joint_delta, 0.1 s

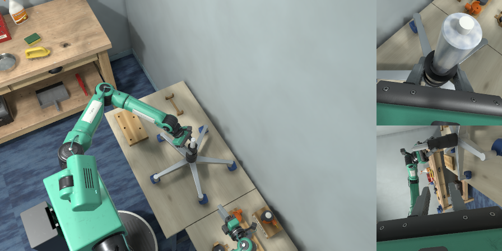R joints 29 47 -18 96 -57 78 23, 569 -246 281, 1 97 -26, -1 -26 -97, 36. L joints 77 49 -90 104 -95 38 -8, 642 124 201, 35 -61 -72, -87 -49 0, 49. Torso joints 711. Base. Camera 182 -493 1781, 28 41 -87, 86 -51 4

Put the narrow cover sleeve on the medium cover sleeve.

L500500500499501501499519 B500500500
